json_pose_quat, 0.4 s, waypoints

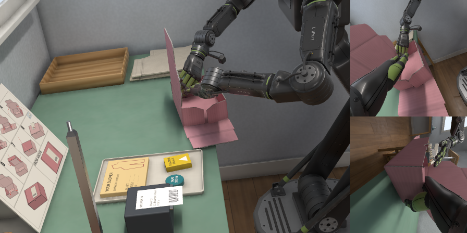R 473 -106 808, 68 9 -72, -13 99 1, 6, tips 12 40 124, 21 60 124, 4 63 125, -12 61 121, -27 65 109. L 385 141 844, 3 -24 -97, -27 93 -24, 29, tips 55 -104 74, 27 -144 97, 4 -153 102, -17 -145 98, -40 -123 85. Base. Camera 416 1632 1598, 5 -89 -46, -99 1 -14
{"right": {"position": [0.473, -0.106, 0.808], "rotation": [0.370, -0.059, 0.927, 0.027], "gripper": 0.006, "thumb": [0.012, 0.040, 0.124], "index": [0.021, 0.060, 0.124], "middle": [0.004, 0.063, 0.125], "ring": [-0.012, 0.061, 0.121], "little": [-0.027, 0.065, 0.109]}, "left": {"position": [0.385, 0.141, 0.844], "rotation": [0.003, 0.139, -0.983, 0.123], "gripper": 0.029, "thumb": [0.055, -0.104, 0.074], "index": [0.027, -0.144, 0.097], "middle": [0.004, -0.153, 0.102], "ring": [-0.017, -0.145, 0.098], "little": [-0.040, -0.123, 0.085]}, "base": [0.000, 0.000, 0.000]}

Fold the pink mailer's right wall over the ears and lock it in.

{"right": {"position": [0.473, -0.109, 0.801], "rotation": [0.380, -0.062, 0.923, 0.025], "gripper": 0.000, "thumb": [0.012, 0.052, 0.120], "index": [0.020, 0.049, 0.121], "middle": [0.004, 0.062, 0.125], "ring": [-0.012, 0.059, 0.121]}, "left": {"position": [0.391, 0.135, 0.858], "rotation": [-0.018, 0.178, -0.981, 0.081]}}
